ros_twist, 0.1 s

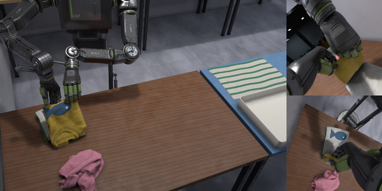R 598 -160 192, 64 2 -77, -77 0 -64, 6, tips 16 39 122, 21 60 124, 4 60 124, -12 59 122, -28 60 109. L 554 -68 192, 49 1 -87, -87 -3 -49, 4, tips 16 -40 123, 21 -59 126, 4 -59 124, -12 -55 122, -28 -56 109. Base. Camera 1556 114 1138, -73 11 -68, 10 99 6

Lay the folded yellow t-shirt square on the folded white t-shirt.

right_twist: {linear: {x: -0.063, y: -0.027, z: -0.048}, angular: {x: 0.04, y: 0.15, z: -0.02}}
right_gripper: {position: 0.000}
right_thumb: {thumb_x: 0.000, thumb_y: 0.000, thumb_z: 0.000}
right_index: {index_x: 0.000, index_y: 0.000, index_z: 0.000}
right_middle: {middle_x: 0.000, middle_y: 0.000, middle_z: 0.000}
right_ring: {ring_x: 0.000, ring_y: 0.000, ring_z: 0.000}
right_little: {little_x: 0.000, little_y: 0.000, little_z: 0.000}
left_twist: {linear: {x: -0.059, y: -0.022, z: -0.056}, angular: {x: 0.00, y: 0.07, z: 0.01}}
left_gripper: {position: 0.000}
left_thumb: {thumb_x: 0.000, thumb_y: 0.000, thumb_z: 0.000}
left_index: {index_x: 0.000, index_y: 0.000, index_z: 0.000}
left_middle: {middle_x: 0.000, middle_y: 0.000, middle_z: 0.000}
left_ring: {ring_x: 0.000, ring_y: 0.000, ring_z: 0.000}
left_little: {little_x: 0.000, little_y: 0.000, little_z: 0.000}
cmd_vel: {linear: {x: 0.000, y: 0.000}, angular: {z: 0.00}}
